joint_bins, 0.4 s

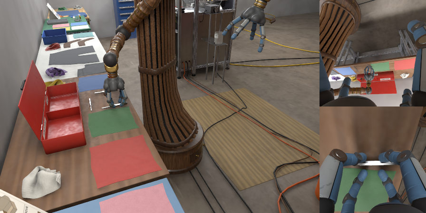R joints 6 -50 63 115 43 -87 -65, -77 -617 875, 0 0 -100, 100 7 0, 46, tips 0 -33 179, 32 0 179, 0 33 179, -32 0 179. L joints -2 84 -82 78 101 -89 -112, 561 -263 1237, -30 -17 -94, 94 -23 -26, 195, tips 0 110 179, 146 0 157, 0 -110 179, -146 0 157. Torso joints 531. Base. Camera 795 -1609 1599, -43 75 -51, 88 48 -3

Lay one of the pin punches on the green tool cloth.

127 128 128 127 128 128 128 61 128 128 128 128 128 128 128 128 128 128 128 128 127 128 128 127 128 128 128 255 128 128 128 128 128 128 128 128 128 128 128 128 128 128 128 128
